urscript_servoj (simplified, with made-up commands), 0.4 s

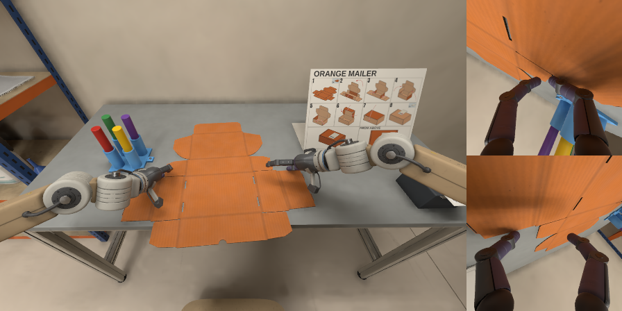R joints 63 43 -68 93 -44 -14 24, 534 -161 819, 48 53 -70, -25 85 47, 81, tips 0 -50 146, 0 48 147. L joints 48 47 -66 111 -28 -56 45, 520 235 802, 76 -10 -65, -32 80 -50, 12, tips 0 15 147, 0 -13 147. Torso joints 428. Base. Head 0 45. Camera 109 0 1299, 71 0 -71, 0 -100 0
right: servoj([1.0946, 0.7471, -1.1955, 1.6187, -0.7605, -0.2376, 0.4245])
right: rq_move(91)
right: set_thumb([0.000, -0.050, 0.146])
right: set_index([0.000, 0.048, 0.147])
left: servoj([0.8396, 0.8194, -1.1475, 1.9361, -0.4957, -0.9808, 0.7887])
left: rq_move(231)
left: set_thumb([0.000, 0.015, 0.147])
left: set_index([0.000, -0.013, 0.147])
set_torso([0.428])
set_base([0.000, 0.000, 0.0000])
set_head([-0.0013, 0.7836])

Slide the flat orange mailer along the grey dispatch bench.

right: servoj([0.9924, 0.9391, -1.1631, 1.9031, -0.7406, -0.3102, 0.5149])
right: rq_move(89)
right: set_thumb([0.000, -0.051, 0.145])
left: servoj([0.8441, 0.9050, -1.1472, 2.0261, -0.5975, -0.7560, 0.7131])
left: rq_move(224)
left: set_thumb([0.000, 0.018, 0.148])
left: set_index([0.000, -0.014, 0.147])
set_base([0.000, 0.000, -0.0003])
